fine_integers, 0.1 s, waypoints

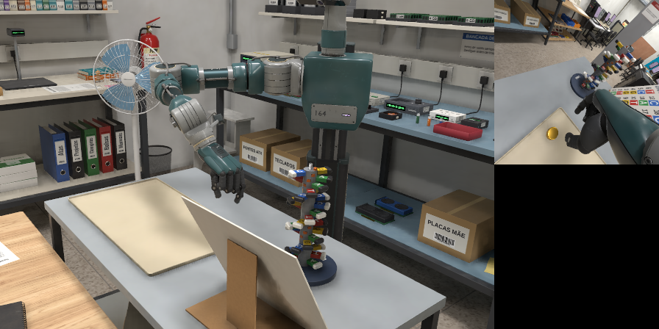R 466 -211 965, -1 1 -100, 32 95 0, 26, tips 15 18 124, 15 75 125, 6 44 74, -10 40 66, -22 39 60. Base. Camera 1581 106 1457, -92 -22 -33, -24 97 2
46631,-21142,96530,-5112,-30898,-72,2595,1503,1849,12394,1536,7527,12525,645,4361,7374,-1001,3983,6604,-2176,3868,5965,0,0,0

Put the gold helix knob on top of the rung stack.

45371,-22173,94166,-5027,-31073,73,2531,1513,1827,12395,1539,7531,12523,645,4362,7384,-1005,3975,6607,-2105,3945,5871,5,-9,-3
